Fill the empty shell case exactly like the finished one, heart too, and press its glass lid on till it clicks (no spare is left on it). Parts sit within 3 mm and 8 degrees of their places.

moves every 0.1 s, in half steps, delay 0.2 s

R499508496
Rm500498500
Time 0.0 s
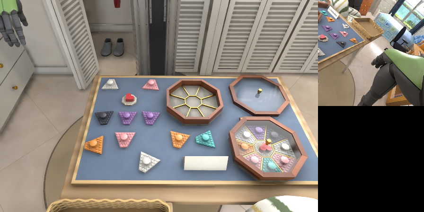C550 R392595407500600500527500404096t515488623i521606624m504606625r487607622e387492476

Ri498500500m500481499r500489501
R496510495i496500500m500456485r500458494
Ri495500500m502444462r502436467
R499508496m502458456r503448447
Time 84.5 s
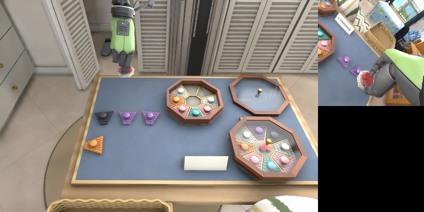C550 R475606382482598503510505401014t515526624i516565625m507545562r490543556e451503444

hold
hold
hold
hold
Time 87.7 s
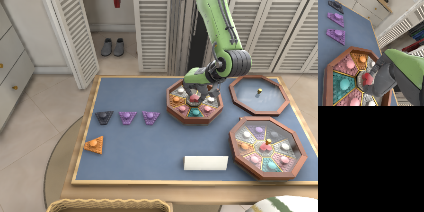C550 R533637377515598510424505565014t516526624i516565625m507545562r490543556e534550416

hold
hold
hold
R500504497
R500502497
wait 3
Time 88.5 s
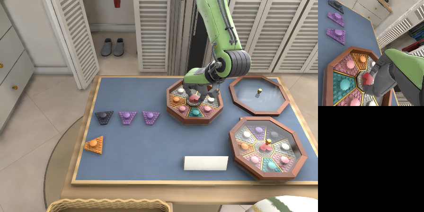C550 R533636377515598510424504565014t516526624i516565625m507545562r490543556e533550416

R500506497499498498500
R500508497
R502512499499498498500
R503516497
R502516496
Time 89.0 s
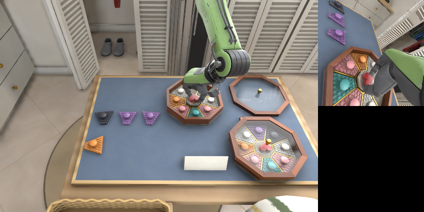C550 R532637377515598510423505564014t516526624i516565625m507545562r490543556e533550417

R502516496
R502512496500500500500
hold
hold
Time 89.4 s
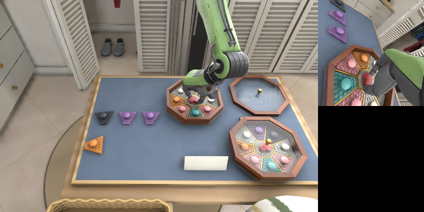C550 R532639377516598510423506564014t516526624i516565625m507545562r490543556e534549415

Rt501509498i501492498
R500506497t500503499i500497499
R500504497t500499500i500501500
R500500497t500498500i500502500
R496476495505500503500t500497500i500503500
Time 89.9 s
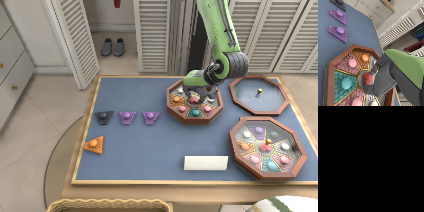C550 R532639377516598510423506564015t516525624i516566625m507545562r490543556e534550415

R485452491509498505500t500496500i500504500
R454440481508488504500i500504500m500499502r500499502
R420446474503476500500i500503500m500499506r500498506
R397466470495462497500i500502500r500497507
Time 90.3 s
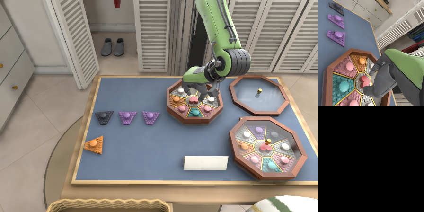C550 R530632376514598513422502563020t516522624i515570625m507545562r490543556e530551417

R394488470488450492500i500502500m500500506r500498507
R398502472484440493500m500500506
R403504472482436497500t499500500m500500505r500500503
R405504474483434501500m500500504
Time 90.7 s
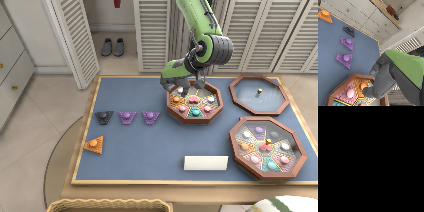C550 R509625370513598513408507538023t516520624i515573625m507543569r490540564e512552425

R405504474483434504500
R409506476485440507500
R416506475486448508500
R431506478491462508500
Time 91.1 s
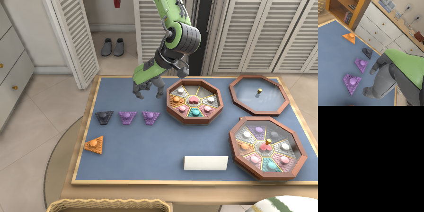C550 R489625365508600506401508491023t515520624i515573625m507543574r490540566e496550434

R446506484493474508500
R470506491
R491504495
R502504499498500501500
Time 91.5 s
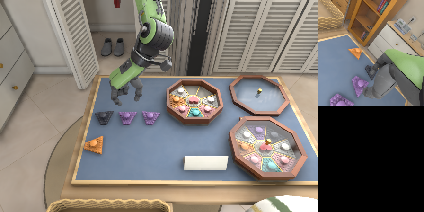C550 R475625361502600501406502466023t515520624i515573625m507543574r490540566e488547437

hold
R503506497500500500500
hold
R503508497
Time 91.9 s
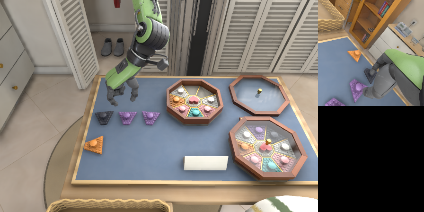C550 R475625361502600501406502465023t515520624i515573625m507543574r490540566e488547437

hold
R503518500e498510501
R504534499e498526501
R504548499e500540500
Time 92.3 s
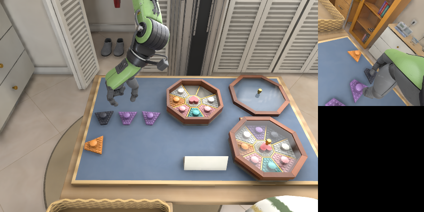C550 R475625361502600501406502465023t515520624i515573625m507543574r490540566e488547437

R505554496e500544500
R503550497e498544501
R503538497e497534503
hold
